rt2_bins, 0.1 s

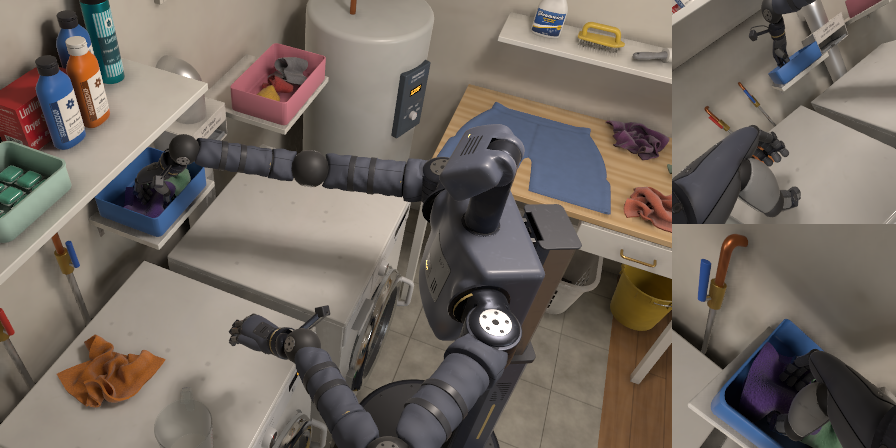R 793 -341 1086, -1 0 -100, 93 -38 -1, 46, tips 15 16 124, 21 77 125, 4 77 125, -13 77 122, -27 80 109. L 527 62 1022, 16 -25 -96, -74 61 -28, 45, tips 15 -17 124, 21 -77 125, 4 -77 125, -13 -78 122, -28 -79 109. Base. Camera 479 872 2224, -10 -70 -71, -99 8 6

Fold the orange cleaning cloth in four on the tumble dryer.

0 128 128 134 128 128 128 128 128 127 128 128 129 128 128 128 128 128 128 128 128 128 128 128 128 128 128 128 128 135 128 128 128 128 128 128 128 128 128 128 128 128 128 128 128 128 128 128
